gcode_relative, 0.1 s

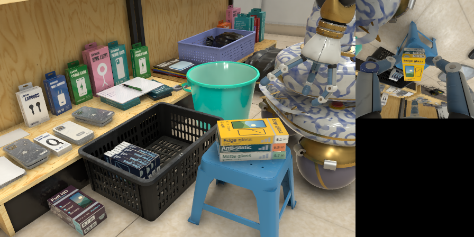R 254 256 375, 24 -2 -97, 54 83 12, 108, tips 0 -41 146, 29 17 147, -96 55 128. Camera 635 946 709, -8 -88 -47, -99 12 -6

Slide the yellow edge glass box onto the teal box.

M2
